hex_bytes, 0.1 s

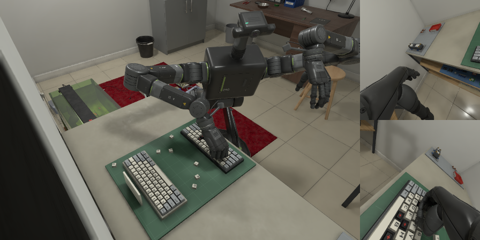R 144 725 615, 0 100 -1, 62 -1 -78, 0, tips 17 39 106, 19 52 107, 6 43 74, -10 40 66, -22 39 59. L 482 511 725, 0 100 0, -13 0 99, 96, tips 15 12 123, 21 -106 124, 4 -106 125, -13 -107 122, -28 -104 102. Base. Camera 754, -1 65 76, 100 2 0

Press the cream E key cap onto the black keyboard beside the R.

7FA7FF7E9800800800FF48007C88007F78447FB800800800800800800800800800800800800800800800000800800800800800800800800800800800800800800800800800800
